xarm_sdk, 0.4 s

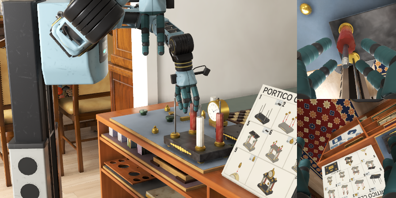R 268 -231 424, 0 0 -100, 0 100 0, 112, tips 19 -66 131, 19 66 131, -19 66 131, -19 -66 131. L 382 195 147, 10 2 -99, 25 -97 0, 39, tips 18 27 131, 19 -28 131, -19 -22 130, -19 22 130. Base. Camera 276 -1463 603, -2 97 -25, 100 1 -2
right.set_servo_cartesian([268.4, -231.3, 424.0, -180.0, -0.1, 180.0])
right.set_gripper_position(850)
right.move_thumb(18.6, -65.9, 131.1)
right.move_index(18.6, 65.7, 131.2)
right.move_middle(-18.6, 65.7, 131.2)
right.move_ring(-18.6, -65.7, 131.2)
left.set_servo_cartesian([381.8, 195.2, 146.9, 179.9, -5.9, 14.7])
left.set_gripper_position(298)
left.move_thumb(18.1, 27.3, 130.6)
left.move_index(18.6, -28.2, 130.9)
left.move_middle(-18.6, -22.2, 130.1)
left.move_ring(-18.6, 22.0, 130.0)
base.move(0.0, 0.0, 0.0)

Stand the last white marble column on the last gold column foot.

right.set_servo_cartesian([268.6, -231.4, 423.9, -179.9, -0.1, 180.0])
left.set_servo_cartesian([382.3, 195.9, 160.6, 179.9, -5.9, 14.7])
left.set_gripper_position(290)
left.move_thumb(18.1, 28.0, 130.7)
left.move_index(18.6, -27.5, 130.8)
left.move_middle(-18.6, -25.9, 130.7)
left.move_ring(-18.6, 26.4, 130.7)
base.move(-0.1, -0.1, 0.0)
